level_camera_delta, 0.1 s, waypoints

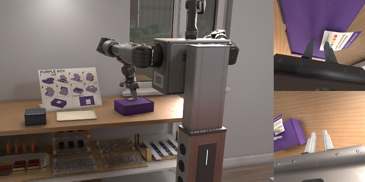R 254 458 2111, -31 89 33, 90 17 39, 20. L -1 553 2049, 23 97 13, -50 0 87, 28. Base. Camera 647, 1 24 97, 100 -3 0

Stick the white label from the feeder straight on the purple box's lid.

R500499499502500499500 L509513482 B500500500
